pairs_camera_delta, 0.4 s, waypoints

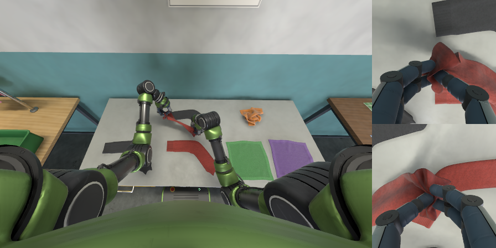R 67 44 784, 0 49 87, 55 73 -41, 0, tips 0 -9 144, 12 3 146, -12 3 146. L -142 -72 850, 0 50 87, 100 7 -5, 0, tips 0 6 145, 12 -7 146, -12 -7 146. Base. Head 0 60. Camera 1651, 0 -50 -87

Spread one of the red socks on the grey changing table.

R: position x=+12 y=+7 z=-5 rotation rx=+0.0 ry=+0.1 rz=+0.0 thumb thumb_x=+0 thumb_y=+31 thumb_z=-20 index index_x=+0 index_y=-26 index_z=-16 middle middle_x=+0 middle_y=-24 middle_z=-14 | L: position x=+11 y=+9 z=-5 thumb thumb_x=+0 thumb_y=-32 thumb_z=-23 index index_x=+0 index_y=+25 index_z=-14 middle middle_x=+0 middle_y=+25 middle_z=-14
